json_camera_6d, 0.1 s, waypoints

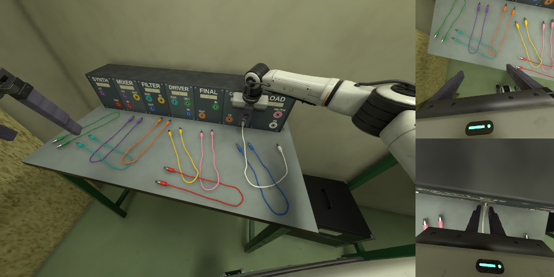R 172 -76 669, 6 47 88, 98 16 -15, 23. L -375 -16 313, -4 47 88, 99 -9 9, 128. Base. Head -8 45. Camera 470, 0 -71 -71
{"right": {"position": [0.172, -0.076, 0.669], "rotation": [0.213, -0.867, 0.451, 0.975, 0.161, -0.150], "gripper": 0.023}, "left": {"position": [-0.375, -0.016, 0.313], "rotation": [-0.126, -0.877, 0.464, 0.991, -0.093, 0.093], "gripper": 0.128}, "base": [0.000, 0.000, 0.000], "head": [-0.135, 0.787]}

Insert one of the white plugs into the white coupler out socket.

{"right": {"position": [0.172, -0.077, 0.669], "rotation": [0.218, -0.866, 0.450, 0.973, 0.160, -0.164], "gripper": 0.030}, "left": {"position": [-0.375, -0.016, 0.313], "rotation": [-0.123, -0.877, 0.464, 0.992, -0.090, 0.092], "gripper": 0.128}, "base": [0.000, 0.000, 0.000], "head": [-0.135, 0.787]}
